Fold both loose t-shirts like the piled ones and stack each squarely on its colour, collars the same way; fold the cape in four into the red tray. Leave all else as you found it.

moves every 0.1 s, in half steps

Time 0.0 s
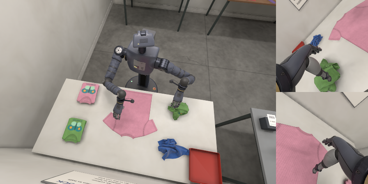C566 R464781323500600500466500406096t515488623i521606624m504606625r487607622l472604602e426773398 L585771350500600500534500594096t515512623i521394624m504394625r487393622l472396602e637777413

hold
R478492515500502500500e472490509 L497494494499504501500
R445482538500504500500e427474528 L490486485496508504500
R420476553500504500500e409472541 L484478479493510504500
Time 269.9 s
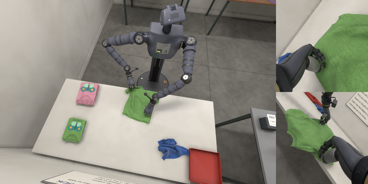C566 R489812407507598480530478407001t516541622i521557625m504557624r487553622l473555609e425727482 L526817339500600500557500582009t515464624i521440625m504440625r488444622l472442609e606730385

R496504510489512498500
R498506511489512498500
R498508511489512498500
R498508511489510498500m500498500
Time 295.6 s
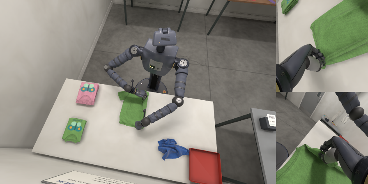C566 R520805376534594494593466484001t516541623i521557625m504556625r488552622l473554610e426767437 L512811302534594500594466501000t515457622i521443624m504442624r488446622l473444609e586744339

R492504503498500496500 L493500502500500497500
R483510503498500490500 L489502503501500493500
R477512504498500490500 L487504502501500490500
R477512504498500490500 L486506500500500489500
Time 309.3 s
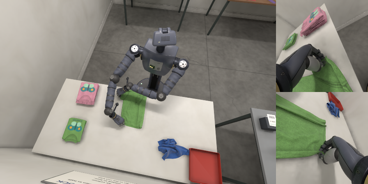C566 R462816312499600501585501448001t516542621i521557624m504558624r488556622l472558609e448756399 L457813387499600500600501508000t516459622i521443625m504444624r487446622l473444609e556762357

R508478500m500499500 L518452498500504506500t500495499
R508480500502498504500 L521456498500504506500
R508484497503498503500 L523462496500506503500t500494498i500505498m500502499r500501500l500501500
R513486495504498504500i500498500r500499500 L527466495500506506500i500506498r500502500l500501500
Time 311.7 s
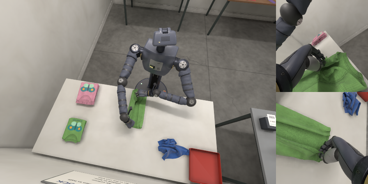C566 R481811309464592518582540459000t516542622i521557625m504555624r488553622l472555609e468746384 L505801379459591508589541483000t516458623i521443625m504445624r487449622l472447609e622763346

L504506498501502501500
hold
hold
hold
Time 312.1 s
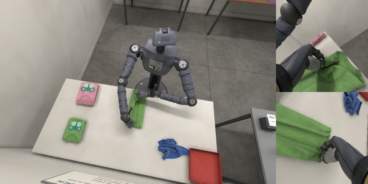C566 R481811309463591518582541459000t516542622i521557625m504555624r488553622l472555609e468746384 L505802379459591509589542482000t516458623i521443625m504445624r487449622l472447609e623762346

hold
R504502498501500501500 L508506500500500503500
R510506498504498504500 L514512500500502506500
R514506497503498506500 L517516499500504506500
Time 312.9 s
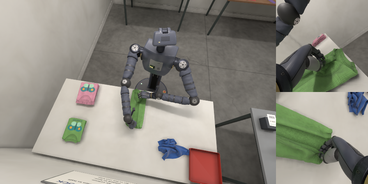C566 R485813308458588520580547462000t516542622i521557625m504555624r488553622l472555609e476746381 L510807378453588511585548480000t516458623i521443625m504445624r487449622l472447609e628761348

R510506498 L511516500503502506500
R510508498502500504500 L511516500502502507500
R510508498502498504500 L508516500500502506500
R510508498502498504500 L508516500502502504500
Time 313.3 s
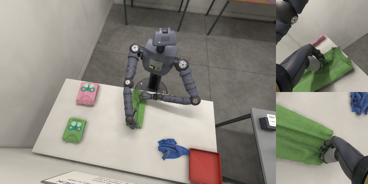C566 R487814307455587521579550463000t516542622i521557625m504555624r488553622l472555609e483746380 L512810378449585513583552479000t516458623i521443625m504445624r487449622l472447609e630761348

R507508498502498504500 L507514498502502504500
L504510498
R501502501501500501500 L501504501500500503500
R499500501
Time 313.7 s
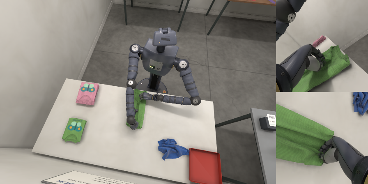C566 R488815307453586521578552464000t516542622i521557625m504555624r488553622l472555609e489745379 L513812378447584514581554479000t516458623i521443625m504445624r487449622l472447609e631760348

hold
hold
hold
hold
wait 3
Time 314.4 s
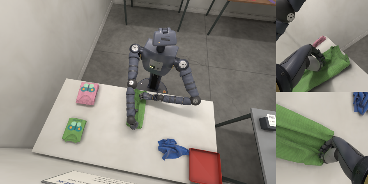C566 R488815307453586521578552465000t516542622i521557625m504555624r488553622l472555609e490745379 L513812378447584513581555479000t516458623i521443625m504445624r487449622l472447609e631760348

R503500500497502492500 L503500500500500497500m500501500r500499500
R507500501494504486500 L506500500498500496500t500501500i500501499m500498501r500495500l500495500
R507498504492504485500t500502499i500497499m500501500r500502500l500501501 L506498500498500493500t499508502i500497500m500495501r500492500l500493500
R509496503494504486500t500495501i500502500m500504501r500507500l500506501 L506496500497498489500t499509502i500496500m500494501r500492500
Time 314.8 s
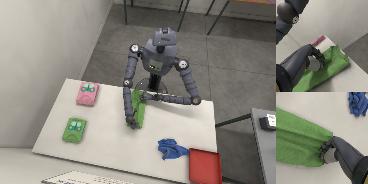C566 R489815307460590519581544461000t515542622i521557625m504555624r488553622l472555609e478747381 L514812378450585513583552479002t516460623i521443625m504443625r487445622l472443609e631759348

R510496501493504487500t500489502i500506501m500508501r500509500l501508500 L510496498497496486500t499514501i500490500m500490500r500488500l500492500
R510496501493504487500m500506501r500508500l500508500 L513498498498496487500t500506500i500496500m500496500r500494500l500494500
R507498501494502486500t500488501i500509500m500508500r500510500l500510500 L513498498497498489500t500510500i500490500m500490500r500490500l500491500
R507498501494502486500t500495500i500503500m500503500r500504500l500505500 L511498500497498489500t500503500i500497500m500497500r500496500
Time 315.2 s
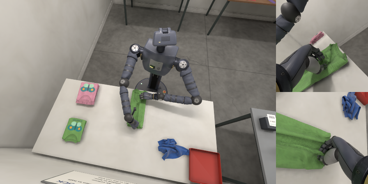C566 R491815308469594516584534457016t515531624i521563626m504563625r488563622l472565610e471749384 L517812378458590510588543480021t515471624i521435625m504435625r487435622l472435609e633759349

R508498500494502489500t500495500i500505500m500505500r500505500l500506500 L511498500497496486500t500506500i500494500m500494500r500493500l500492500
R508498500494504489500t500497500r500503500e478504509 L514500500498496484500r500497500
R510500501494504489500 L516500498498496484500t500504500i500497500m500497500r500497500l500496500
R507500501494502489500i500502500 L517500497495496485500i500498500m500498500r500498500l500497500
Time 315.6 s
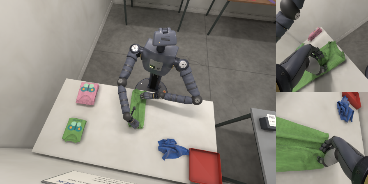C566 R494815307478597512585525454026t515526624i521567625m504568625r488568622l472570609e466751386 L520812377468594507593533482032t515477624i521429625m504429625r487429622l472427609e633758349

R507502501494502489500m500501500 L517500497495498485500
R507500501494502489500t500499500r500501500l500501500 L518500498497498483500t500501500i500499500
R510498501494502489500i500501500 L518500498497496483500
R510500501494502489500 L518498498497496483500
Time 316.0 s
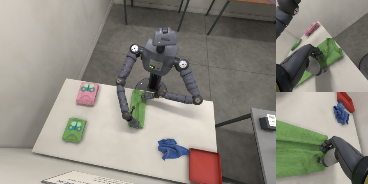C566 R496815307486599508586516452028t515525624i521568625m504568625r488569622l472571609e462753388 L524812376479598503596521483035t515478624i521428625m504428625r487427622l472425609e633756348

R511498500493504487500 L520498497498496484500
R513494498493504487500 L520496497498496484500
R513492501493504487500 L520494497497496483500e494480489
R510492504494504489500 L520492497498496484500t500499500r500503500l500503500e493478490
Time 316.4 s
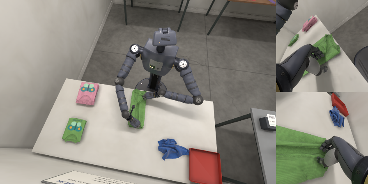C566 R499814307495600503586505449028t515525624i521569625m504569625r488569622l472571609e459756391 L529811376491600501599509486035t515478624i521428625m504428625r487427622l472425609e632753346

R504488504497506492500 L517492497500494489500t501500500r500500499l500501500
R503486506497506494500 L517490497500494494500
R503488508497506497500 L517488497500496497500i500501500r500499500
R500486508499506499500 L515486495500496497500i500499500
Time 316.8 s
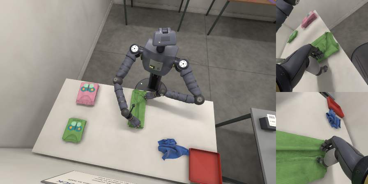C566 R500811308500600500584500445028t515525624i521569625m504569625r488570622l472571609e455757394 L533809375496600501599504490035t515478624i521428625m504428625r487428621l472426609e634750346

R499484510500504497500 L513486495500494497500t500496500i500502500m500501500
R499482510500504497500i500499500r500497500l500498500 L513484495500494497500t500499500r500501500l500501500
R498482511499506499500r500499500l500499500e478492512 L511482497500494497500t500497500
R495480511499506499500e475486512 L511480497500494497500t499500500m500501500r500502500
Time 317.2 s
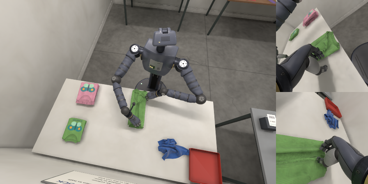C566 R500808310501600499581499442028t515525624i521568625m504569625r488568622l472570609e450756396 L536806374498600501600502494032t516476624i521430625m504429625r487428622l472427609e637748347

R493478513497506497500 L511480497500494497500t500497500i500501500
R490478513497506497500 L508480497500496497500t500501500i500499500m501500500r500501500
R495488509 L504488498i501500500m500501500
L501496501i501500500
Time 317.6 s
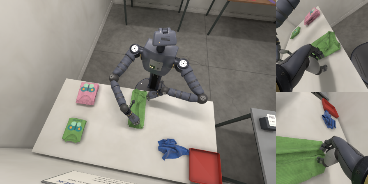C566 R498804313503600498579496439028t515525624i521568625m504569625r488568622l472570609e446754399 L538802373500600500600500497031t515476624i521430625m504429625r487430622l472427609e638746347

R500500500t500501500 Li500501500
hold
R497500503t500502500i500499500m500498500r500499500l500499500 L497500500499498499500t500498500i499502500m500502500r500502500l500502500
R489504514501504501500t500503500i500497500 L482504508t500496500m500501500
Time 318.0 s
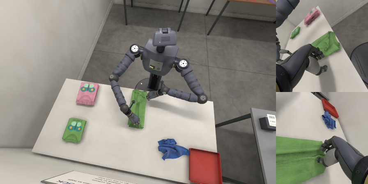C566 R498804313503600498579497439027t515526624i521568625m504568625r488568622l472570610e445754399 L538802373500600500600500498031t515476624i521431625m504431625r487430622l472427609e638746347

R480508525501510501500m500497500r500497500l500497500 L468508517500498500500t500498500i500502500m500503500r500503500l500503500
R475512529501512501500t500502500m500499500 L462510520t500498500m500501500l500503500
R477514530501512501500t500507498i500496499m500498499r500497500l500497500 L465512519500498500500t500495499i500503500m500502500r500504500l500504500
R481514526501512501500t500501500i500499500m500499500 L471514516t500501500i500499500m501500500r500503500
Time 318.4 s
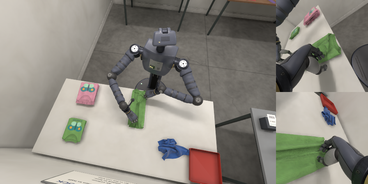C566 R493806319501600499574498433020t515529624i521564625m504566625r488565622l472567610e440755405 L530804377500600500600500499025t515473624i521433625m504433625r487433622l472431610e628751344

R485516522501512501500t500504499i500497499m500498499r500497500l500498500 L474516514500498500500t500497500i500502500m500501500r500504500l500504500
R486516517501510501500t500497501i500501500m500501500 L478516512499496501500t499500501i500503500m500503500
R489518514501510501500t500502500i500498500m500499500 L482518510t500497500i500504500m500504500
R493518510501508501500t500506499i500497500m500499500 L485520508t499500500i501500500m500500501
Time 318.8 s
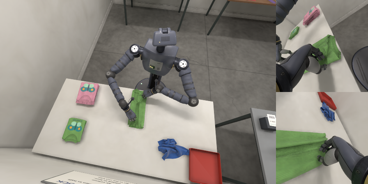C566 R490809323500600499568499427018t515531624i521563625m504565625r488563622l472565610e436756409 L525808379500600500600500501020t515471624i521436625m504435625r487437622l472435610e622756343

R496520507t501509498i500495499m500497500 L487522505t500495499i500502500m500501500
R497520506500504500500t500498500i500501500m500501500 L489524506t500498500m500502500e486510500
R496522504t500500501i500499500m500499500 L490528505t500498500m500502500r500503500l500503500
R497524503500502500500t499494502i500503501m500499501 L492528503t501494499i500504499m500503499r500505500l500505500
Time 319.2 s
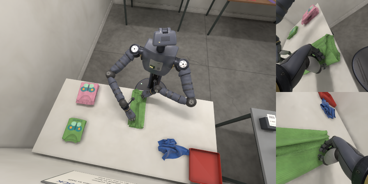C566 R489814324500600500566500425013t515534623i521561625m504564625r488562622l472565610e436758411 L523813380500600500600500501016t515468624i521437625m504437625r487438622l472436610e619759344

R499524504500502500500t500500501i501500500m500499500r500496500l501495500 L497528503t500499500i500501500m500501500r500504500
R500514503500502500500t500506498i500497499m500498499r500495500l501494500 L500518500500500500500t500496499i500503499m500502499r500503500l501503500
R500506500i500496499m500498499r500495500 Lt500494498i500504499m500502499r500502500l501502500
R500504500t500504499i500498500m500499500 Lt500495498i500503499m500501500
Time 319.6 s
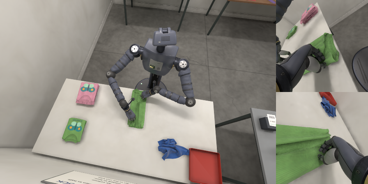C566 R489817324500600500565500424007t515538623i521559624m504562624r488558622l473560610e436760411 L522817381500600500600500501009t515464623i521441624m504440624r487442622l473440610e618761345

Rt500500501 Lt500497500i500501500
Rt500498501 Lt500501500
R499502501r500499500l500499500 L501504501t500502501i500499501m500499501
R499502510l500498500 L503504508m500500501r500501500l500501500
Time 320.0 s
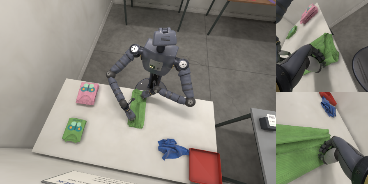C566 R489817324500600500565500424007t515538623i521558625m504561624r488557622l473559610e436760412 L522817381500600500600500501006t516462623i521442625m504440624r487443622l473441610e618761345

R501502517501502499500t500498501r500499500 L505504515501502499500t500503501m500499501
R499502521t500498501i500501501 L506504520i500499500
R496502521501502501500t500498501 L506504520r500501500
R499502521501504501500r500499500 L506504520501502499500t500502501
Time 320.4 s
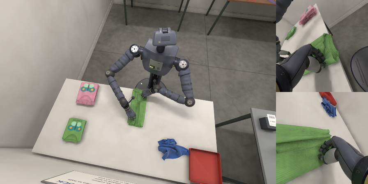C566 R489817329500600500564500423009t515536624i521559625m504561625r488556622l473557610e434760414 L523817385500600500600500500008t516464623i521442624m504441624r487444622l473442610e618762345

R499504521m500499501 L505504518i500498501
R499504521500502500500r500499500l500499500 L506504520500502500500t500502501
R499504521500502500500i500499500e488494513 L505504521
R498504523r500499500 L505504521501502499500l500501500
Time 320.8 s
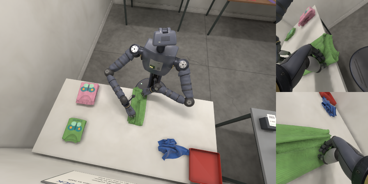C566 R489817333500600499562500422008t515536624i521559625m504560625r488555622l473557610e432759417 L524817389499600500600501499010t515466624i521441625m504441624r487445622l473442610e618764346

R498504520501502501500 L505504518i500499500
R499504513m500499500l500499500 L503504511
Rr500499500
R500504503501500499500
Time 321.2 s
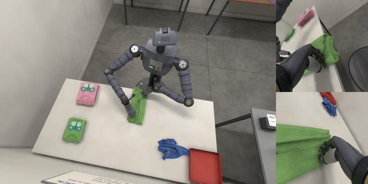C566 R489817335500600500561500421008t515536624i521558625m504560625r488554622l473556610e430759419 L524817390500600500600500498010t515466624i521441625m504441624r487445622l473443610e617765346

hold
hold
R499500501 L503500500
R496484502r500501500l500501500 L508484497l500499500
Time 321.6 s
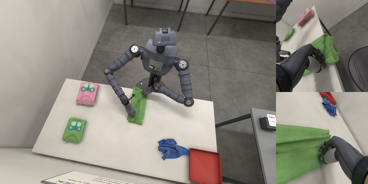C566 R489816335500600500561500421008t515536624i521558625m504560625r488554622l473556609e430759419 L524816390500600500600500498011t515466624i521441625m504440624r487445622l473443609e617765346

R493466502t500497500i500502500m500502500r500505500l499505500 L513468493500498500500t500502500i500497501m500497501r500495500l499495500
R493458499500502500500t500494500i500506500m500505500r500509500l499509500 L515460487500496500500t500504500i500495501m500496501r500491500l500493500
R493462496t500496500i500505500m500503500r500509500 L514462483500492500500t500505500i500495500r500490500l500493500
R493472493501504501500t500494500i500506500m500505500r500509500l500508500 L513466474500486500500t500505500i500495500m500496500r500493500l500492500
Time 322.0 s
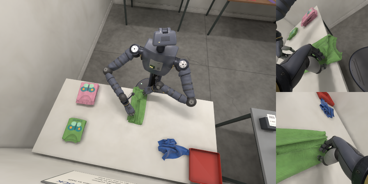C566 R487809335500600500561500420017t515531624i521563625m504563625r488562622l472564610e429756420 L527808387500600500600500502019t515470624i521436625m504436625r487436622l473436610e620761345

R490478490503508500500l501506500 L512472461501480499500m500497500r500496500e524474495
R490482485501508499500t500495500i500504500m500504500r500505500l501506500 L513474446503478500500t500503500i500497500m500497500r500497500l500495500e528468499
R487484479501508499500i500503500m500503500r500503500 L508474433503478500500t500503500i500497500m500496500r500496500l500496500e534468499
R487484476501508499500t500496500i500504500m500503500r500503500l500503500 L506476423501478501500t500503500i500497500e531468502
